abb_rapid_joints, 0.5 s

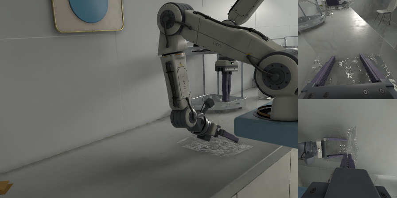R joints -25 11 129 9 38 21, 561 -26 149, -1 11 -99, -5 -99 -10, 1. L joints 6 57 132 86 59 -10, 551 5 14, -5 -87 -50, -100 6 0, 80. Torso joints 698. Camera 8 885 379, 71 -67 -20, -70 -71 -7
T_ROB_R: MoveAbsJ [-25.4,11.5,129.1,9.2,37.5,20.9], vmax, fine, tool0;
T_ROB_R: g_MoveTo 1.5;
T_ROB_L: MoveAbsJ [6.2,56.7,132.1,85.6,59.0,-10.2], vmax, fine, tool0;
T_ROB_L: g_MoveTo 80.0;
Set_torso [698.4];

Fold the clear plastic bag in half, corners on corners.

T_ROB_R: MoveAbsJ [-44.1,25.2,109.8,-11.3,55.9,54.8], vmax, fine, tool0;
T_ROB_R: g_MoveTo 0.0;
T_ROB_L: MoveAbsJ [8.3,54.7,132.7,82.7,58.6,-8.5], vmax, fine, tool0;
